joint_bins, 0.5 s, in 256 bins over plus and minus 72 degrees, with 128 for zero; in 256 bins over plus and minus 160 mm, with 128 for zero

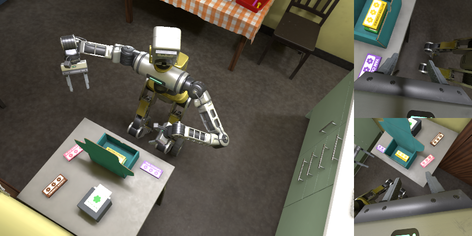R joints 104 64 -53 104 -70 100 5, 407 -253 353, 41 40 -82, 71 -71 0, 65. L joints 39 52 -26 131 -87 90 -21, 336 133 113, 5 -57 -82, -100 -9 1, 76. Torso joints 315. Base. Camera 926 419 1435, -49 -15 -86, -47 88 11

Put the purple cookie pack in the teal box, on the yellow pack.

128 128 128 128 128 128 128 150 134 124 124 94 128 134 95 177 128 128 128 128
